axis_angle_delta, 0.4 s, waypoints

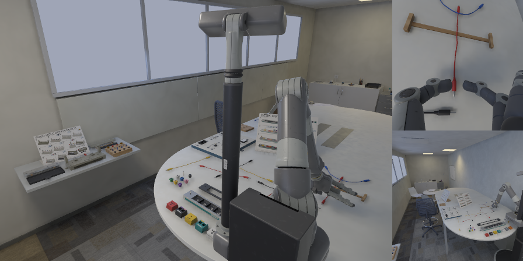R 601 39 53, 58 -16 -80, -1 -98 20, 20, tips 0 -23 158, 30 124 157, 0 21 160, -30 124 157. Base. Camera -583 -225 798, 66 67 -35, 70 -71 -2

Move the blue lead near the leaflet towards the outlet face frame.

position: 14.7 3.3 4.9; rotation: 0.23 -0.07 0.97 14.8; gripper: 2.1; thumb: 0.0 0.0 0.0; index: 0.0 -0.1 0.0; middle: 0.0 0.0 0.0; ring: 0.0 0.0 0.0
base: 0.0 0.0 0.0
